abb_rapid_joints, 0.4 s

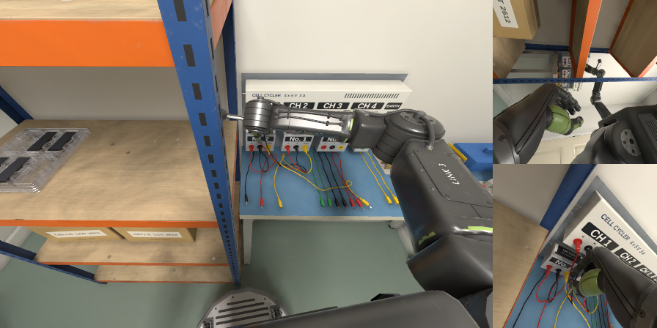R joints 84 29 -90 96 38 -88 90, 585 -130 183, 14 -7 -99, 92 -36 16, 0, tips 15 38 124, 16 56 125, 6 42 73, -10 40 66, -21 39 59. L joints -45 13 12 76 145 -104 -17, 69 213 47, -6 -74 66, -96 22 15, 10, tips 15 -34 125, 21 -59 126, 4 -59 126, -13 -60 122, -28 -62 109. Torso joints 443. Base. Head -9 49. Camera 96 -11 610, 65 -10 -75, -15 -99 0
T_ROB_R: MoveAbsJ [84.0,28.9,-89.8,96.1,38.4,-88.4,90.1], vmax, fine, tool0;
T_ROB_R: g_MoveTo 0.0;
T_ROB_R: Set_thumb [14.9,38.4,124.0];
T_ROB_R: Set_index [16.2,55.8,124.8];
T_ROB_R: Set_middle [6.1,42.1,72.6];
T_ROB_R: Set_ring [-9.8,39.8,65.9];
T_ROB_R: Set_little [-21.5,38.9,59.4];
T_ROB_L: MoveAbsJ [-44.8,12.6,12.4,76.2,144.7,-104.4,-17.2], vmax, fine, tool0;
T_ROB_L: g_MoveTo 10.0;
T_ROB_L: Set_thumb [15.1,-34.1,124.6];
T_ROB_L: Set_index [21.0,-58.9,125.6];
T_ROB_L: Set_middle [4.1,-59.3,125.6];
T_ROB_L: Set_ring [-12.5,-60.3,121.8];
T_ROB_L: Set_little [-27.6,-61.8,109.4];
Set_torso [443.4];
Set_base [0.0,0.0,0.0];
Set_head [-8.6,48.6];

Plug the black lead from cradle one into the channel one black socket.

T_ROB_R: MoveAbsJ [84.3,28.0,-90.4,90.8,39.2,-84.7,87.8], vmax, fine, tool0;
T_ROB_R: Set_thumb [16.8,54.6,117.9];
T_ROB_R: Set_index [19.0,40.8,118.6];
T_ROB_R: Set_middle [6.6,42.0,67.0];
T_ROB_R: Set_ring [-9.8,40.1,61.1];
T_ROB_R: Set_little [-20.2,39.9,54.7];
T_ROB_L: MoveAbsJ [-44.7,12.6,12.4,76.4,144.7,-104.0,-16.9], vmax, fine, tool0;
T_ROB_L: g_MoveTo 9.8;
T_ROB_L: Set_thumb [15.2,-34.2,124.6];
T_ROB_L: Set_middle [4.1,-59.3,125.7];
T_ROB_L: Set_ring [-12.5,-60.2,121.9];
T_ROB_L: Set_little [-27.5,-61.4,109.4];
Set_base [-0.3,0.0,0.0];
